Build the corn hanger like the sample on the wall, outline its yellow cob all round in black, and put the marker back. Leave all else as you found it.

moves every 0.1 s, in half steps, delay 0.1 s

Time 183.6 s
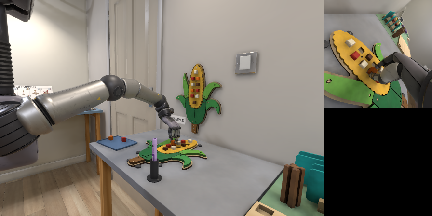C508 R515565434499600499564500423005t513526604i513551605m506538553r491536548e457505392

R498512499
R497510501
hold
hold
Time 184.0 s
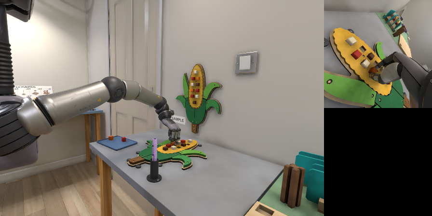C508 R515568434499600499563500423005t513526604i513551605m506538553r491536548e457507392

hold
Rt501509497i501491497
Rt500502499i500498499
Rt500499500i500501500
Rt500498500i500502500
Rt500497500i500503500
Rt500497500
R498496499t500498500i499503500m500500501r500500501
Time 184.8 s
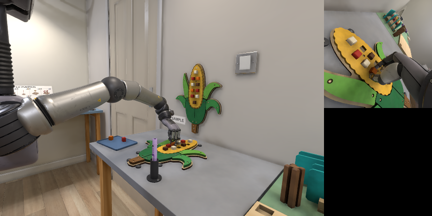C508 R515568434499600499563500423009t512524604i513554606m506538553r491536548e457507392

Rm500499505r500499504
Ri500501500r500498505
Rm499499505r500499505
Rr500499504
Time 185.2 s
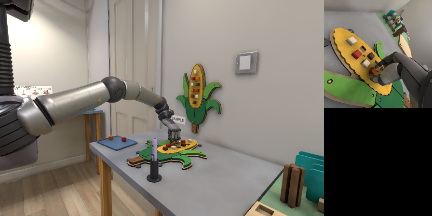C508 R515568434499600499563500423012t512522604i512557606m506537556r491534551e457507392

hold
Rm500500502
hold
Rm500500502
R496486500m500500502
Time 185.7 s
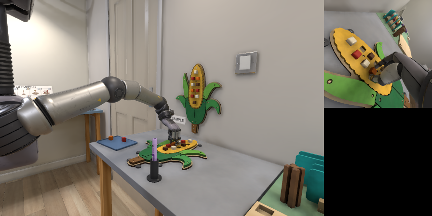C508 R515568434499600499563500423012t512522604i513557606m505536560r491533555e457507392

R496466500500498500500
R478448506500488500500m500501501e493460484
R455440511500472500500m500501501
R426446520500454500500
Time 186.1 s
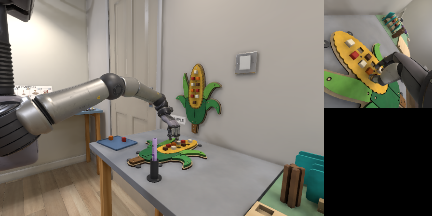C508 R514562434499600499566500425012t512522604i513557606m505536562r491534555e456504391

R400462526500438500500
R388478531500428500500
R387488530500422500500e457422458
R393494527502422501500e465436457
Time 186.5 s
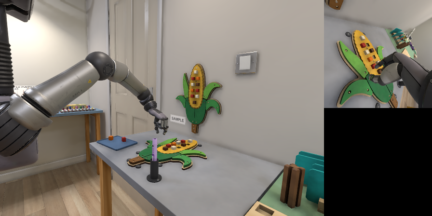C508 R498556439500600498589499454012t512522604i513557606m505537562r491534555e449488385

R396498526502420501500e471448458
R396502526502420501500e475458463
R395504528500420500500e480466466
R392506529500422500500e483474472
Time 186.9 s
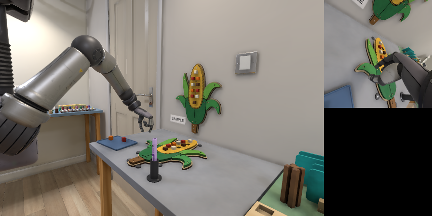C508 R480556444500600499600500499012t512522604i513557606m505537562r491534555e443478379

R388510531500422500500
R391514530501430503500
R399518528501442503500
R424524521501458503500
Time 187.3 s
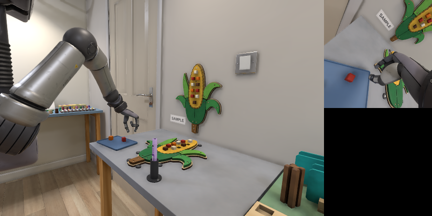C508 R462558449501600500591500542012t512522604i513557606m505537562r491534555e440474375

R448530514500474500500
R474526506500486500500
hold
hold
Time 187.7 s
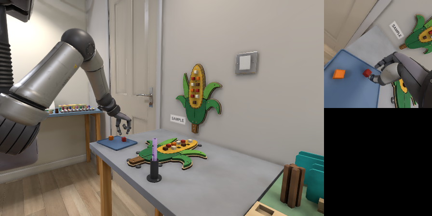C508 R453562452501600500583500556012t512522604i513557606m505537562r491534555e438474377

R500500500
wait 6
R500500500
hold
hold
R499510502
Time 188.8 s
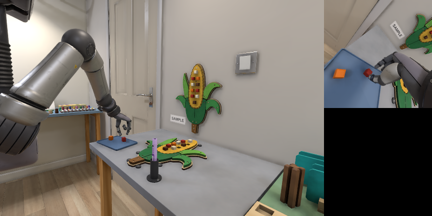C508 R453563452500600500583500556012t512522604i513557606m505537562r491534555e438474377

R497522501500498500500e506508510
R497528501
R498526499
R498518499
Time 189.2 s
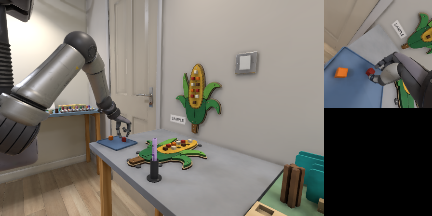C508 R453566452500600500582500557012t512522604i513557606m505537562r491534555e438475379

hold
hold
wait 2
Rt500504500i500494500
hold
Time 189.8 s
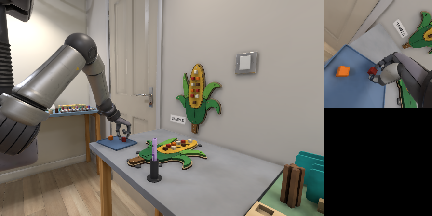C508 R453568452500600500582500557012t512522604i513557606m505537562r491534555e438476380

Rt500504500i500494499
Rt500502500i501495499
Rt501504499i501494498
Rt501510497i502489497m500500497r500501498
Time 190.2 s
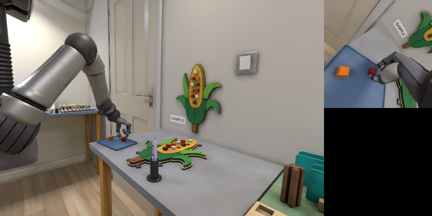C508 R453568452500600500582500557007t512524605i513551606m505537562r491534555e438476380

Rt501515495i502486495r500500497
hold
Ri502486495m500500497r500500498
Rt502514496r500500498
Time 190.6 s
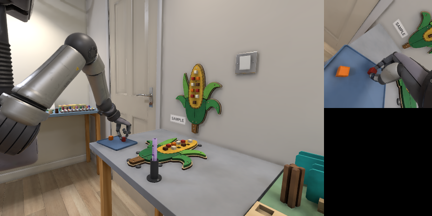C508 R453568452500600500582500557005t512526604i513550605m505537560r491534552e438476380

Rm500500497r500500498
hold
Rm500500497r500501498
hold
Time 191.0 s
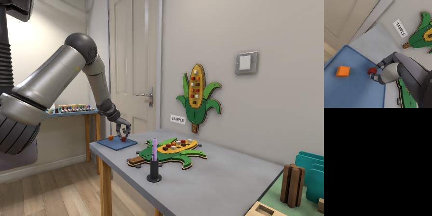C508 R453568452500600500582500557005t513526604i513550605m505537556r491534550e438476380

R500496500
R500480500m500501498r500501498
R503460499500502500500
R520440493500514500500
R544430483500528500500
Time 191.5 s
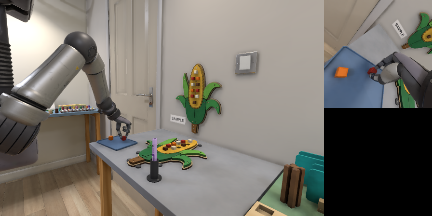C508 R453565452500600500582500557006t513526604i513550605m505538553r491535547e438475379

R578440473500546500500e518492469
R604460462500560500500
R620478458500572500500
R626488456500580500500
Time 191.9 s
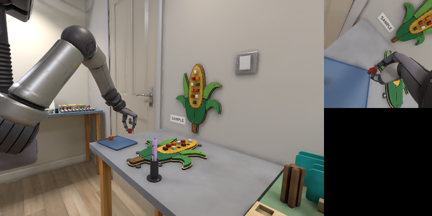C508 R464555448500600500593500537006t513526604i513550605m505538553r491536547e440473373

R623494457500584500500e526526524
R620498458498586499500e532536529
R620504458498586499500e538546535
R621508456498586499500e540558539
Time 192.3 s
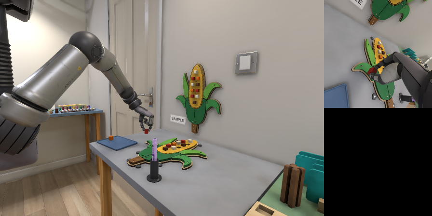C508 R486554440499600500599501489006t513526604i513550605m505538553r491536547e445477376

R624510455499582497500e545568539
R623514457499576497500e550582537
R614524461501564498500
R598534466501552498500
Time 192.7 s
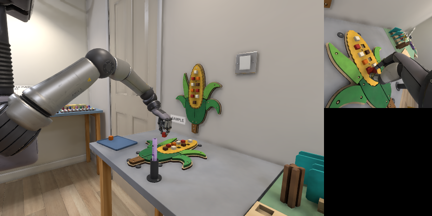C508 R507556432499600500582500443006t513526604i513550605m505538553r491536547e453488382

R564542476501536498500
R533542486499520497500
R509530496
hold
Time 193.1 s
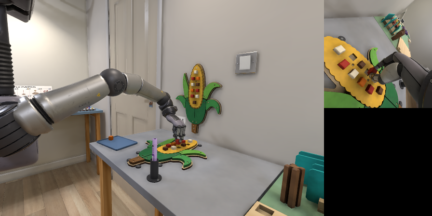C508 R520563428499600500565500424006t513526604i513550605m505538553r491536547e459502387

hold
R498498499500500500500
hold
hold
hold
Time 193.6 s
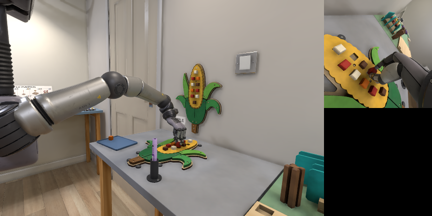C508 R521565427500600500565500424006t513526604i513550605m505538553r491536547e459503387

hold
hold
R497496501
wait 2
R498498499500502500500
R497500498500504500500
R498504496500506500500
R498508496
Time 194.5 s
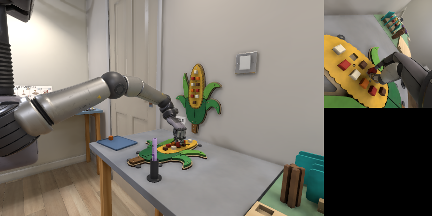C508 R521565427500600500564500423006t513526604i513550605m505538553r491536547e459503387

R498510496
R498512499
R497510501
R497508501
